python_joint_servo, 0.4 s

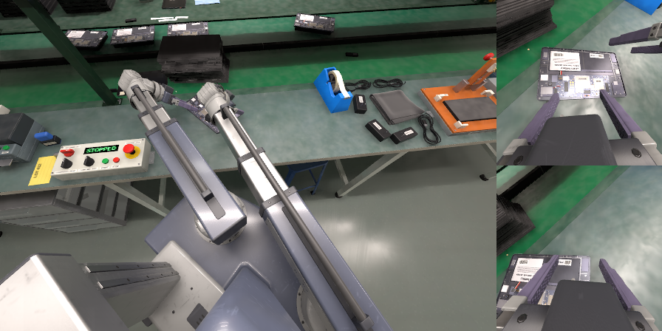R joints -67 106 146 -33 -68 83, 452 466 69, 62 14 -78, -8 -97 -24, 80. L joints 75 58 67 39 -95 -73, 326 620 69, 58 -25 -77, -8 -97 24, 80. Torso joints 524. Camera 9 41 695, 35 28 -89, 62 -79 0
right.servo_j([-1.168, 0.106, 0.146, -0.581, -1.189, 1.447])
right.gripper.move(0.080)
left.servo_j([1.307, 0.058, 0.067, 0.682, -1.654, -1.279])
left.gripper.move(0.080)
torso.move(0.524)

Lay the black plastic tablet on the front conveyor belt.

left.servo_j([1.307, 0.058, 0.067, 0.679, -1.654, -1.279])
torso.move(0.520)
